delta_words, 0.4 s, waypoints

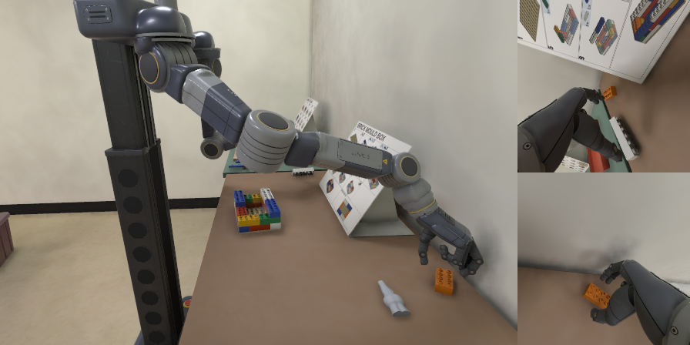R 394 417 563, 0 100 0, 87 0 -49, 58, tips 15 10 124, 24 83 125, 7 84 125, -10 40 66, -22 39 59. L 210 390 1257, -1 77 64, -100 0 -1, 96, tips 15 13 123, 24 -105 124, 6 -106 125, -10 -40 66, -21 -39 59. Base. Camera 465, -1 32 95, 100 3 0

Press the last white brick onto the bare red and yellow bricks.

R right 0 close 1t500500500i500500500m500500500r500500500l501500499 L left 17 down 12 away 47 tipaway 15 ccw 7 tipleft 1t500500500i500500500m500500500r500500500l500500500
